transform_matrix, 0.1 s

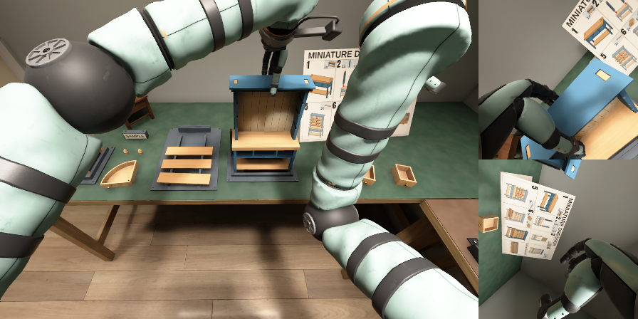R 503 -300 357, 8 -89 -45, 99 12 -7, 37, tips 13 5 94, 13 73 96, 5 36 62. L 618 -77 289, -9 5 -99, -100 -2 9, 69, tips 13 2 105, 17 -80 106, 3 -79 105. Base. Camera 183 -1 522, 66 -1 -75, -1 -100 0
right matrix: -0.115 0.990 0.081 0.503 0.443 0.124 -0.888 -0.300 -0.889 -0.066 -0.453 0.357; gripper: 0.037; thumb: 0.013 0.005 0.094; index: 0.013 0.073 0.096; middle: 0.005 0.036 0.062
left matrix: 0.011 -0.996 -0.093 0.618 -0.999 -0.015 0.046 -0.077 -0.048 0.092 -0.995 0.289; gripper: 0.069; thumb: 0.013 0.002 0.105; index: 0.017 -0.080 0.106; middle: 0.003 -0.079 0.105
base: 0.000 0.000 0.000

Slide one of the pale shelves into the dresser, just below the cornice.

right matrix: -0.115 0.990 0.081 0.503 0.442 0.124 -0.888 -0.300 -0.890 -0.067 -0.452 0.357; thumb: 0.013 0.004 0.094
left matrix: 0.011 -0.996 -0.093 0.618 -0.999 -0.015 0.046 -0.077 -0.048 0.092 -0.995 0.290; middle: 0.003 -0.080 0.105
